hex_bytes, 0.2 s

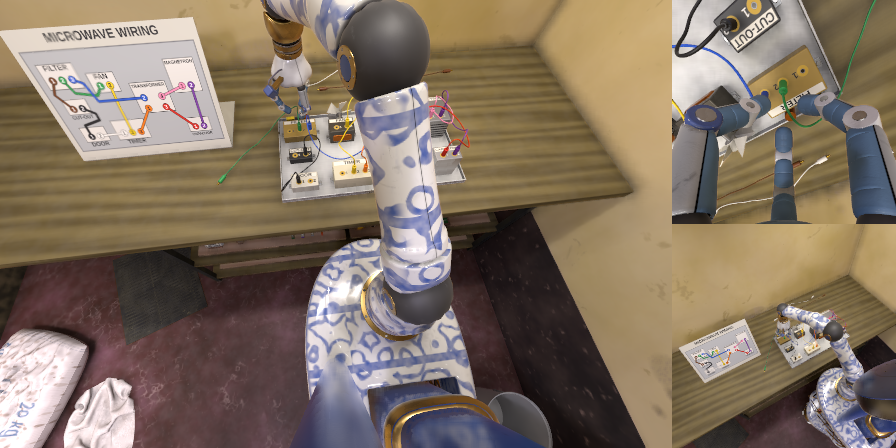R -104 500 561, -2 100 1, -57 -2 82, 29, tips 0 -22 147, 20 11 146, -20 11 146. Base. Head -7 66. Camera 1455, 0 91 41, 100 0 0

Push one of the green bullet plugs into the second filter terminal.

7F97F88AD8197F4801CA8800800800800800800800800800800800800800800
